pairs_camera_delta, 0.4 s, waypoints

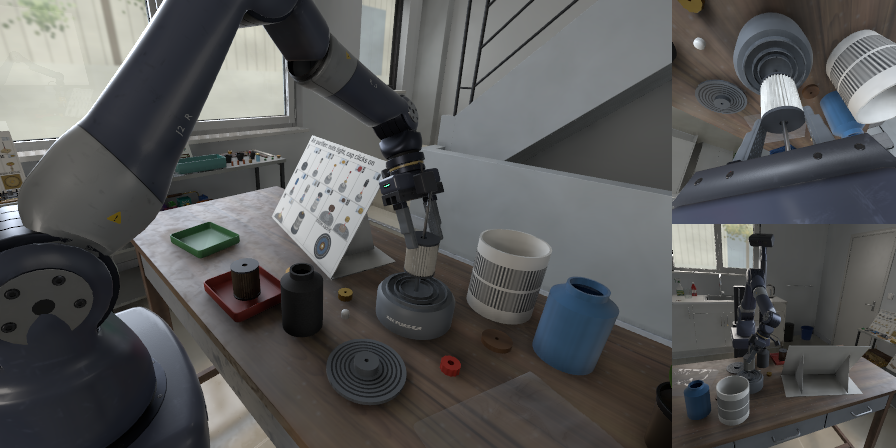R 161 26 610, 24 97 -1, 83 -20 51, 55. Base. Camera 438, 3 -92 -40

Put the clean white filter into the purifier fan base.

position x=-1 y=+27 z=+12 rotation rx=+0.1 ry=-0.1 rz=-0.1 grip=-7 | base forward=+0 left=+0 turn_left=+0.0
